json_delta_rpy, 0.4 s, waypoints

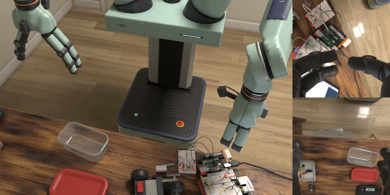R 637 -243 277, 0 0 -100, 0 100 0, 152, tips 0 -92 177, 15 90 178, -15 90 178. L 675 337 150, 0 0 -100, -95 31 0, 18, tips 0 24 158, 15 -17 160, -15 -17 160. Camera 1178 216 800, -66 -19 -73, -27 96 -1

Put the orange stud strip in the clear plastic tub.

{"right": {"position": {"x": -0.1, "y": 0.1, "z": 0.2}}, "left": {"position": {"x": -0.8, "y": 0.0, "z": -17.8}, "rotation": {"roll": 0.0, "pitch": 0.0, "yaw": -17.2}, "grip": 0.08, "thumb": {"thumb_x": 0.0, "thumb_y": -4.6, "thumb_z": -0.9}, "index": {"index_x": 0.0, "index_y": 3.1, "index_z": -1.0}, "middle": {"middle_x": 0.0, "middle_y": 3.1, "middle_z": -1.0}}}
